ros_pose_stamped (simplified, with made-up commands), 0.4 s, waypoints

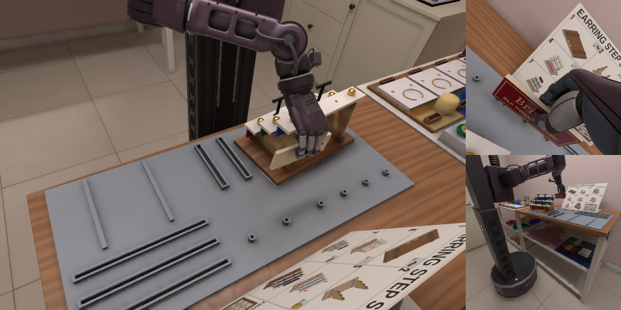R 573 -204 977, -1 0 -100, 100 3 -1, 4, tips 11 31 104, 17 48 105, 3 48 104, -10 48 102, -23 60 92. Base. Camera 865 -581 1399, -57 40 -72, 51 86 8
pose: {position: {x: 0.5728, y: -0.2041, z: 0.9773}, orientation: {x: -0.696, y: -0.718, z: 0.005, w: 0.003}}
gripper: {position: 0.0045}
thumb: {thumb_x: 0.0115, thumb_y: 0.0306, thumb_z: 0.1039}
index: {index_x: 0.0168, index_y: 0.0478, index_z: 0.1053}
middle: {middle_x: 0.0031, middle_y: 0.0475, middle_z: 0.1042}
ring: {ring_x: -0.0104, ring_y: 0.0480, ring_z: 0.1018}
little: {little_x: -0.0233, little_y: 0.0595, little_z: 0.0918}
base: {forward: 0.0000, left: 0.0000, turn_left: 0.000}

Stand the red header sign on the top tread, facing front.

pose: {position: {x: 0.5035, y: -0.0938, z: 1.0383}, orientation: {x: -0.676, y: -0.736, z: 0.007, w: 0.009}}
gripper: {position: 0.0000}
thumb: {thumb_x: 0.0113, thumb_y: 0.0372, thumb_z: 0.1019}
index: {index_x: 0.0171, index_y: 0.0446, index_z: 0.1043}
middle: {middle_x: 0.0033, middle_y: 0.0452, middle_z: 0.1038}
ring: {ring_x: -0.0104, ring_y: 0.0483, ring_z: 0.1025}
little: {little_x: -0.0232, little_y: 0.0595, little_z: 0.0918}
base: {forward: -0.0002, left: -0.0001, turn_left: 0.000}
